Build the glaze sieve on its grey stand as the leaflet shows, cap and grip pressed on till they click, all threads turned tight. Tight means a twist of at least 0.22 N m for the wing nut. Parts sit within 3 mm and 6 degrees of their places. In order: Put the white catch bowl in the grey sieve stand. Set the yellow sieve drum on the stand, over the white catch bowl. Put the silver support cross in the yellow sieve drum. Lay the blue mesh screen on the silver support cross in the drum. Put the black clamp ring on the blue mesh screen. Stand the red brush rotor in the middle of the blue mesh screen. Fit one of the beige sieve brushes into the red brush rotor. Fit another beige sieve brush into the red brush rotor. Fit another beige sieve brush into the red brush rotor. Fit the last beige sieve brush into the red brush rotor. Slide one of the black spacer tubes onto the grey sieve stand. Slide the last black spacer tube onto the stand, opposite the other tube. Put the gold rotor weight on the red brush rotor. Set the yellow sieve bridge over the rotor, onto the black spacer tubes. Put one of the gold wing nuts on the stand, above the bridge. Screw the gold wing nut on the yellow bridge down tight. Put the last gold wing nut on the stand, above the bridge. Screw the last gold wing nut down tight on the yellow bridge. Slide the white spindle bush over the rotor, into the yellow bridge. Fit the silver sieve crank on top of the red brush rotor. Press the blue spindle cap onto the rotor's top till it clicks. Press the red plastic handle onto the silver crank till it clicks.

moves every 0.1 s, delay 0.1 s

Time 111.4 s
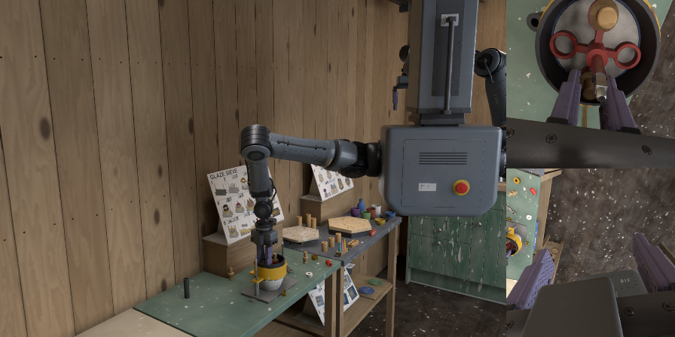C510 R658522677500600500599500485094e707483619 L510663633500600500580500440025e503540581

L500477500
L500463500
L499454500500499500500
L497452502501496501500e513484478
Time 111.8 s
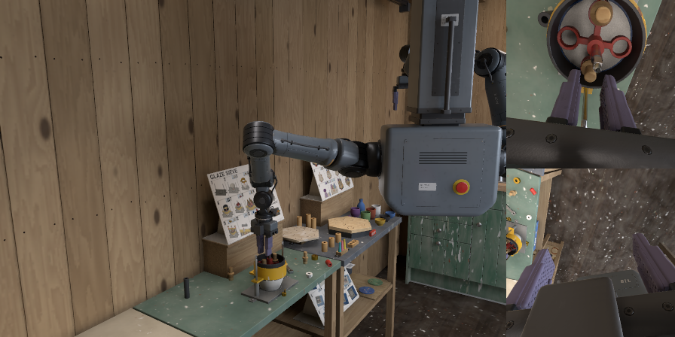C510 R658522677500600500599500485094e706482619 L510648633500600500580500440025e507534573

L494457504502493502507e512489480
L491474507504489502500
L487491510506485503500
L485499510507484504500
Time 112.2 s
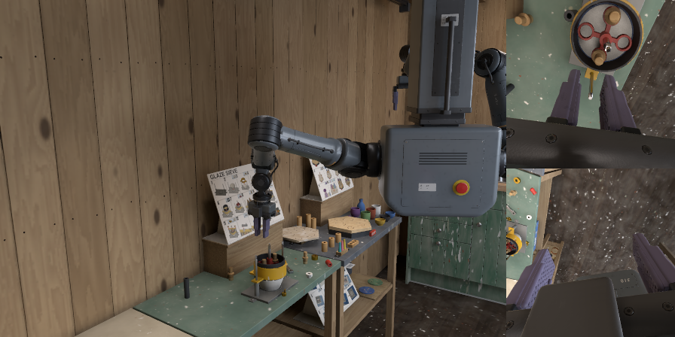C510 R658522677500600500599500485094e707483619 L506636636496600506589507454032e511532567

L485500510507483504500
L485502511508483503500
L485505511508484503500
L485508510508483503500e498511496
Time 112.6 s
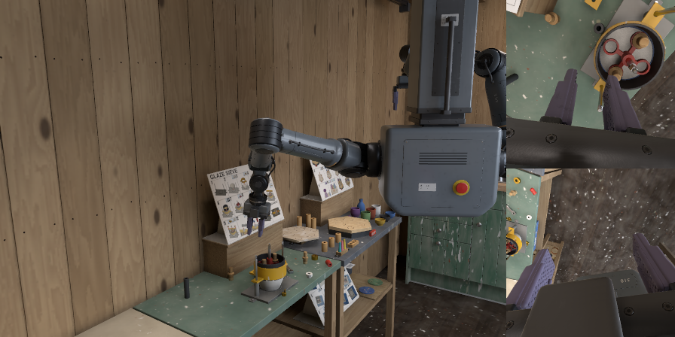C510 R658522677500600500599500485094e707483619 L499637641488598516597515479032e511534565

L485510510509483502500e498514496
L486512511509484501500
L486513511509484501500
L486512511510484501500
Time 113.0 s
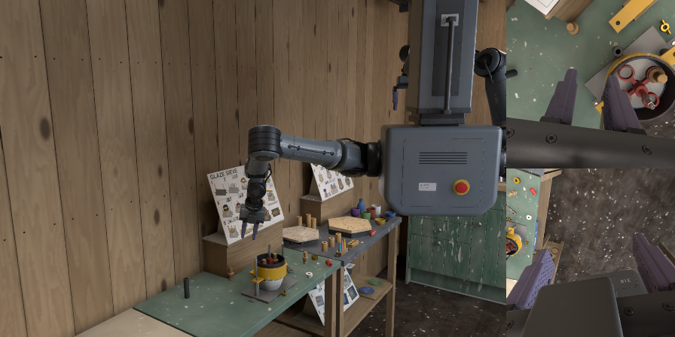C510 R658522677500600500599500485094e707482619 L493642646481595525598518507032e509539564

L485512510510484501500
L485513510511485501500
L486513510511485500500e499516496
L485514510511485499500e499518496
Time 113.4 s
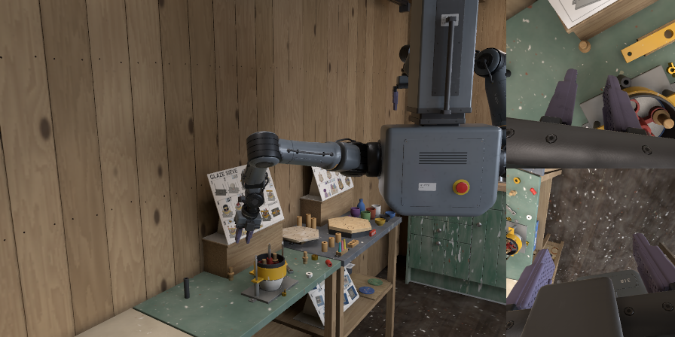C510 R658522677500600500599500485094e707482619 L486648650474590534593515533032e509545563

L485516511511485499500
L486519510511485499500
L486522510512486499500
L489532508510489499500e495520508
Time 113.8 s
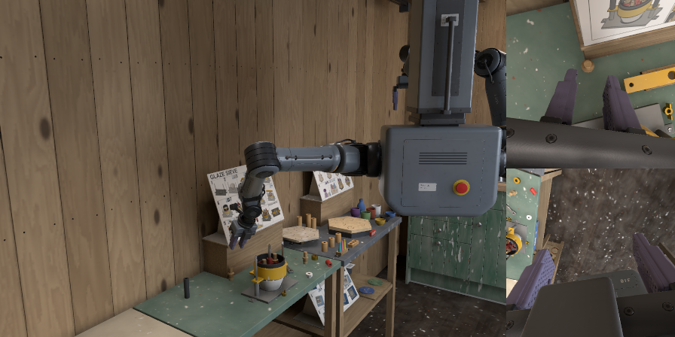C510 R658522677500600500599500485094e707483619 L480657655467584542583505555032e507553565

L492541505507492499500e492523513
L496537503e493518516
L499526501501499500500
L500513500
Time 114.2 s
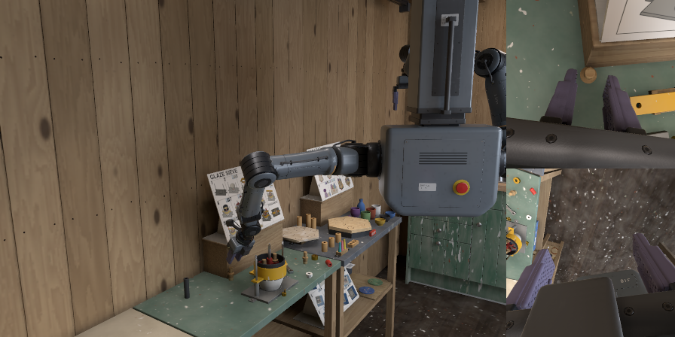C510 R658522677500600500599500485094e707483619 L478672657465582545579500561032e504560571

L500504499
hold
hold
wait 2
L501501500
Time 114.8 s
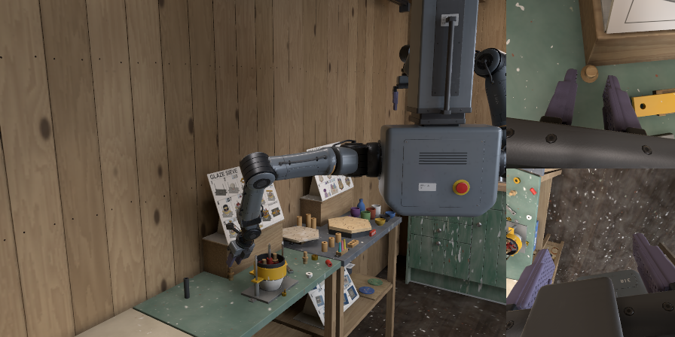C510 R658522677500600500599500485094e707483619 L478673657465582545579500561032e504561572

hold
hold
hold
L497508504
L494516508
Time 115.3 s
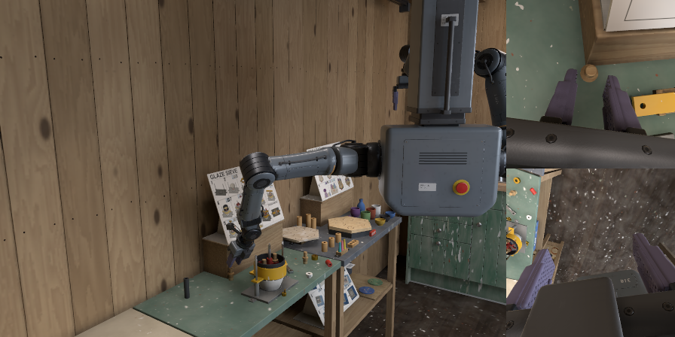C510 R658522677500600500599500485094e707482619 L478673657465582545579500561032e504561573

L493518510
L493516508e496509516
L496510505
hold
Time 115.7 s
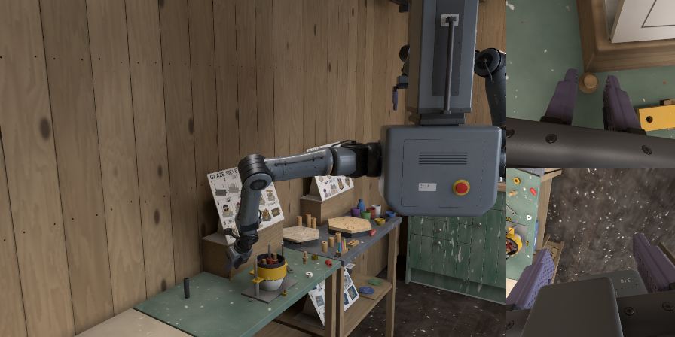C510 R658522677500600500599500485094e707483619 L475681661465582545579500561032e502565581

L500500500
L500500500500500500468
hold
hold
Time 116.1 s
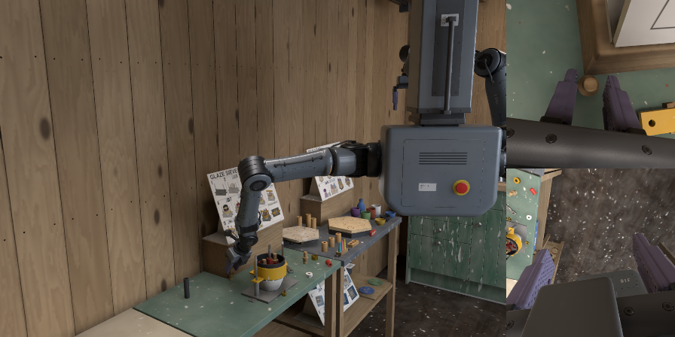C510 R658522677500600500599500485094e707483619 L475681661465582545579500561027e502565581

hold
hold
hold
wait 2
L500491499
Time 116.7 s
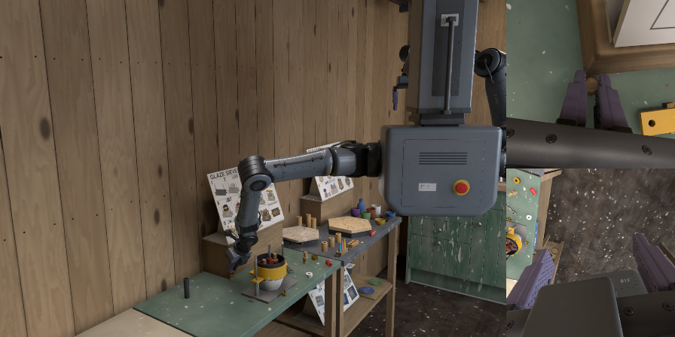C510 R658522677500600500599500485094e707483619 L475681661465582545579500561014e502565581

L501481498
L504470495500499500500
L509463495500498500500e509489470
L516462491500496500500
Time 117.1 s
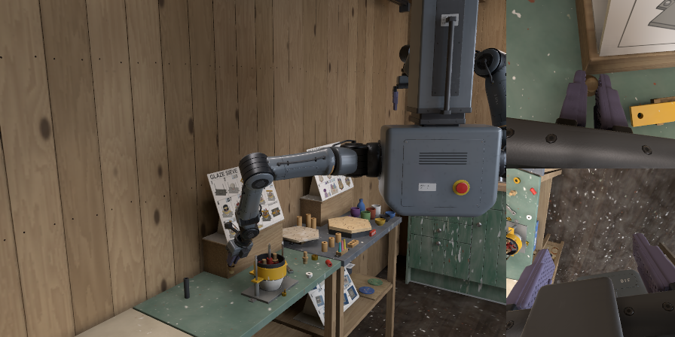C510 R658522677500600500599500485094e707483619 L477669659464582545578500562014e504560571

L525465489500494500500
L529466488500493499500
L531466488499492499500e511489481
L534468486499491500500e510491484
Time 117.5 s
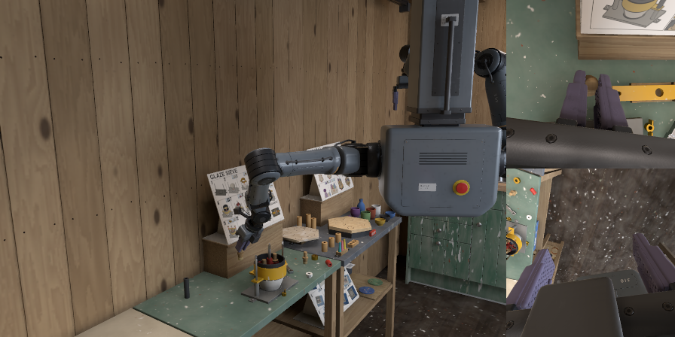C510 R658522677500600500599500485094e707483619 L489653654460582541571500570014e509555560

L536473485500491500500e507490489
L535483485500491500500e502493497
L531494485500492500500e499497501
L522505490500494500500e497501506
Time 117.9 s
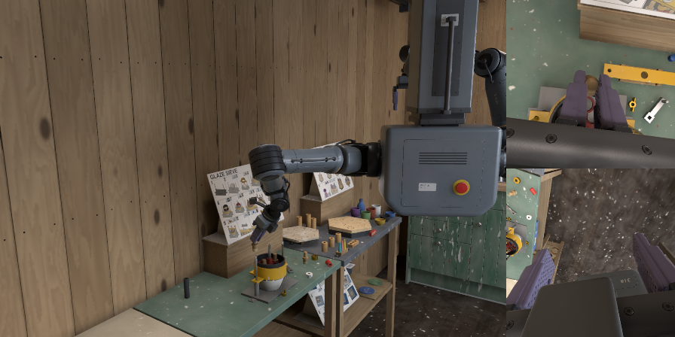C510 R658522677500600500599500485094e707482619 L504645647455582536562500579014e511552557

L512512495e495504507
L505509498e497503503
L502504499e498502500
hold
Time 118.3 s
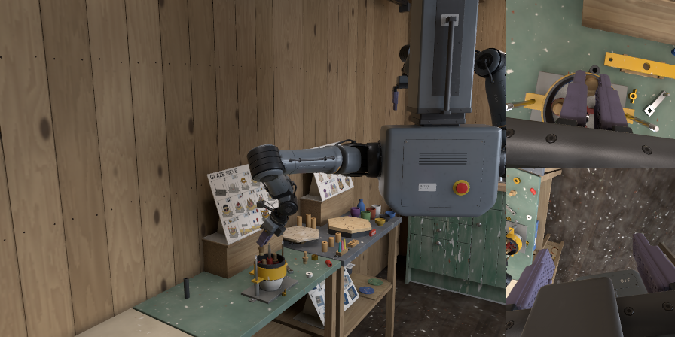C510 R658522677500600500599500485094e707483619 L507648645454582534560500580014e510553559

hold
L500506500500499500500
L500513500
L500516501
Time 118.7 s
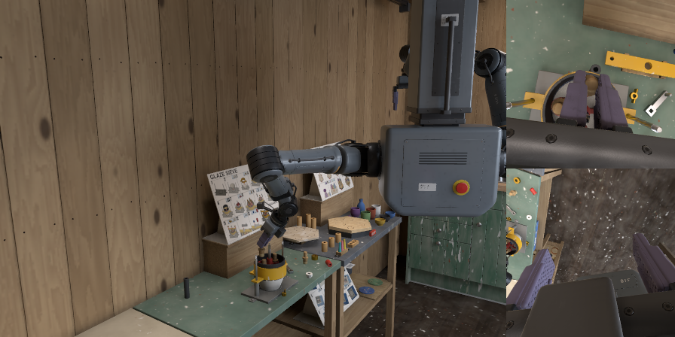C510 R658522677500600500599500485094e707483619 L507651645454582534559500581014e509554560

L500516500
L500512500e498506501
L501507500
L500504500
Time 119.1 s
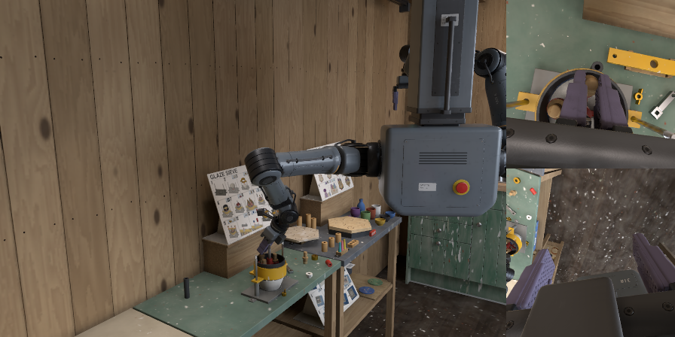C510 R658522677500600500599500485094e706482619 L507656645454582534559500581014e508556562

hold
hold
hold
L500506500
L500512500
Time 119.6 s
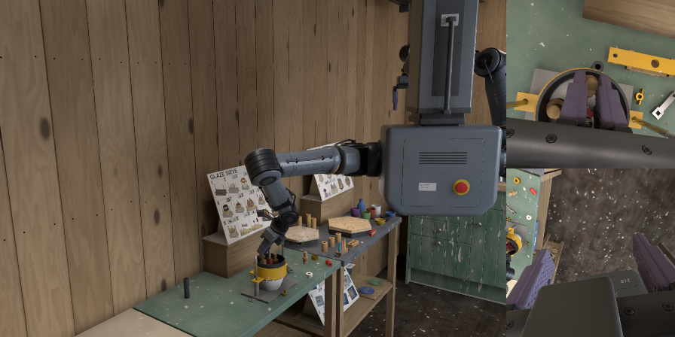C510 R658522677500600500599500485094e706482619 L507657645454582534559500581014e508556562

L500512500
L500510499
L501510499
Le499505501
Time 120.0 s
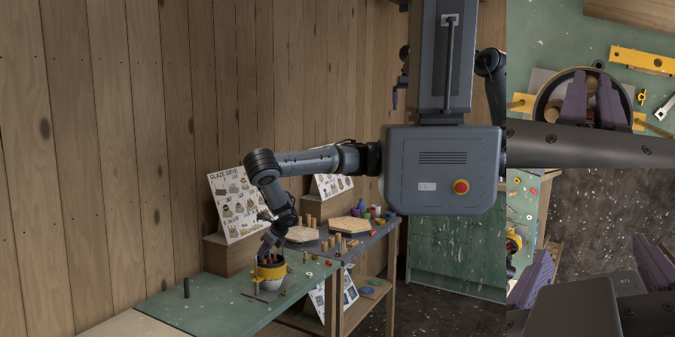C510 R658522677500600500599500485094e706482619 L507660645454582534559500581015e507557564

hold
hold
L500503500
L500501500
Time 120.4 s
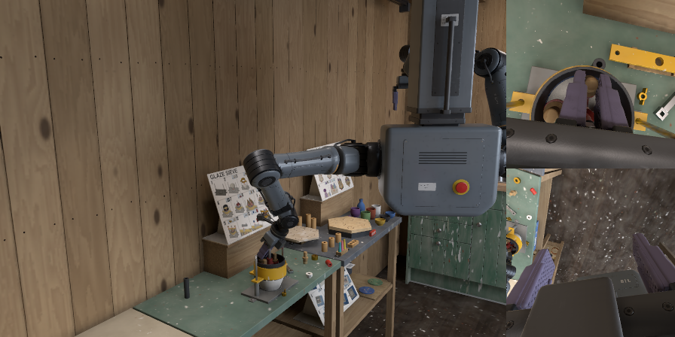C510 R658522677500600500599500485094e706482619 L507661645454582534559500581015e507558563

hold
hold
L500500500500500500510
hold
hold
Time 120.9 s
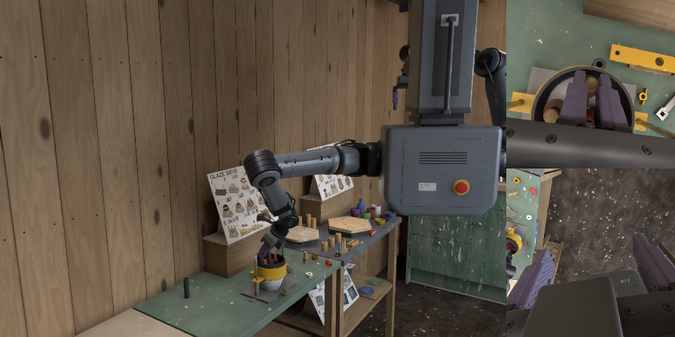C510 R658522677500600500599500485094e707482619 L507661645454582534559500581015e507557563

hold
hold
hold
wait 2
L505492497
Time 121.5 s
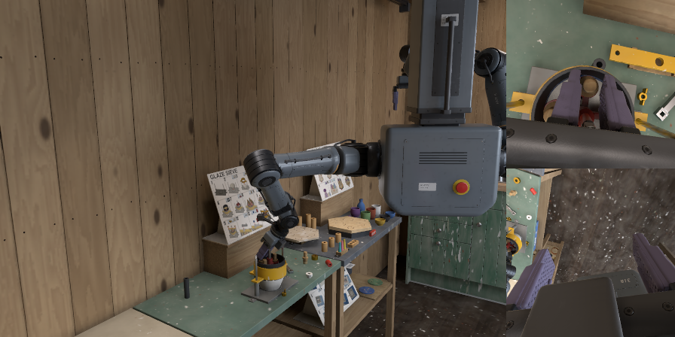C510 R658522677500600500599500485094e707482619 L507661645454582534559500581025e507557563

L509483494
L509472494
L506465497e507489489
L502473499
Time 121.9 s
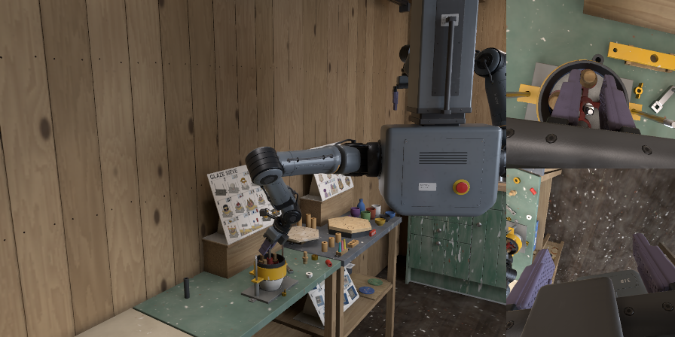C510 R658522677500600500599500485094e707482619 L510651643454582534559500580025e510553558

L500486501
L499491503
L498492503e499502501
L498492503e501507498
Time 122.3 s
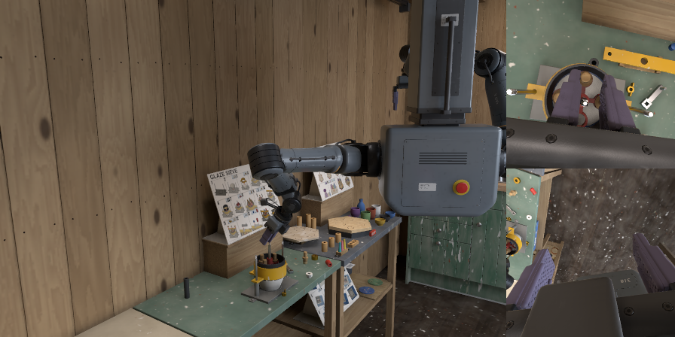C510 R658522677500600500599500485094e707483619 L510644644454582534559500581025e510552559

L498492503e501512496
L497491503e506531489
L497491502e513556485
L500493504500500500507e513565494
